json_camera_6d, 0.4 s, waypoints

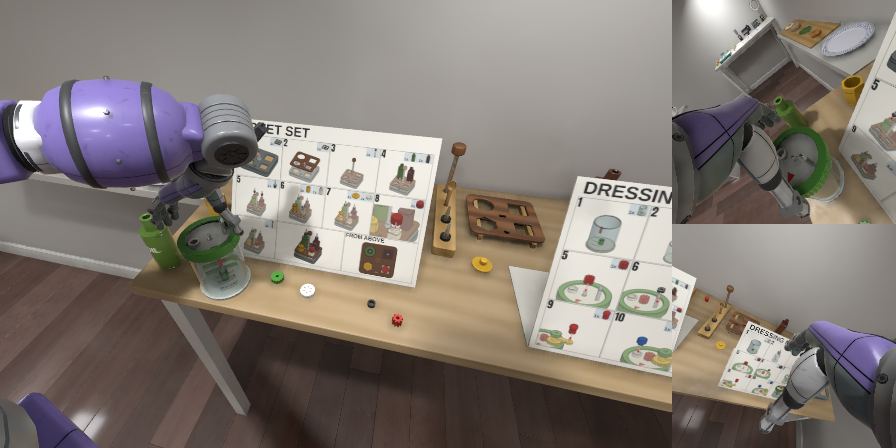R 380 -32 183, 0 74 67, 47 -59 65, 96, tips 15 -12 123, 21 106 124, 4 106 125, -13 107 122. L -235 1 545, 0 75 67, 97 17 -19, 96, tips 15 19 118, 21 -113 119, 4 -115 120, -13 -117 116. Base. Head 28 42. Camera 1425, 0 -74 -67
{"right": {"position": [0.380, -0.032, 0.183], "rotation": [-0.883, -0.313, 0.350, 0.470, -0.592, 0.655], "gripper": 0.096, "thumb": [0.015, -0.012, 0.123], "index": [0.021, 0.106, 0.124], "middle": [0.004, 0.106, 0.125], "ring": [-0.013, 0.107, 0.122]}, "left": {"position": [-0.235, 0.001, 0.545], "rotation": [0.256, -0.644, 0.721, 0.967, 0.173, -0.189], "gripper": 0.096, "thumb": [0.015, 0.019, 0.118], "index": [0.021, -0.113, 0.119], "middle": [0.004, -0.115, 0.120], "ring": [-0.013, -0.117, 0.116]}, "base": [0.000, 0.000, 0.000], "head": [0.490, 0.733]}

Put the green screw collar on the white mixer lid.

{"right": {"position": [0.380, -0.032, 0.183], "rotation": [-0.882, -0.313, 0.351, 0.470, -0.604, 0.643], "gripper": 0.096, "thumb": [0.015, -0.012, 0.123], "index": [0.021, 0.106, 0.124], "middle": [0.004, 0.106, 0.125], "ring": [-0.013, 0.107, 0.122]}, "left": {"position": [-0.236, 0.011, 0.555], "rotation": [0.257, -0.645, 0.720, 0.965, 0.131, -0.227], "gripper": 0.096, "thumb": [0.015, 0.023, 0.118], "index": [0.021, -0.116, 0.119], "middle": [0.004, -0.117, 0.119], "ring": [-0.013, -0.116, 0.115]}, "base": [0.000, 0.000, 0.000], "head": [0.488, 0.731]}
